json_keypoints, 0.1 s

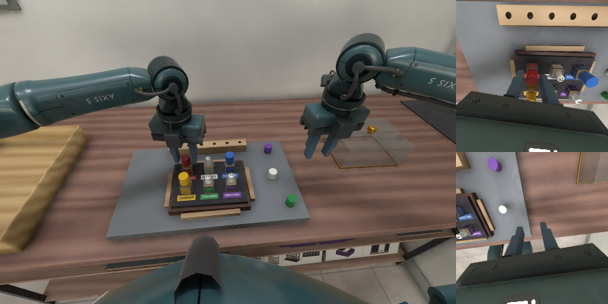R 413 -249 150, 0 0 -100, 7 -100 0, 34. L 463 63 109, 0 0 -100, -22 -98 0, 34. Base. Camera 110 -8 478, 70 -7 -71, -10 -99 0
{"right": {"points": [413.3, -249.5, 269.6, 411.5, -222.1, 149.7, 415.2, -275.9, 149.5]}, "left": {"points": [463.2, 63.4, 229.3, 457.5, 36.9, 109.4, 469.4, 89.6, 109.3]}, "base": [0.0, 0.0, 0.000]}

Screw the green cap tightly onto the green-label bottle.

{"right": {"points": [388.8, -224.8, 253.6, 382.7, -198.1, 133.7, 394.8, -250.7, 133.5]}, "left": {"points": [462.5, 66.5, 254.3, 457.0, 40.0, 134.4, 468.5, 92.7, 134.3]}, "base": [0.0, -0.1, 0.000]}
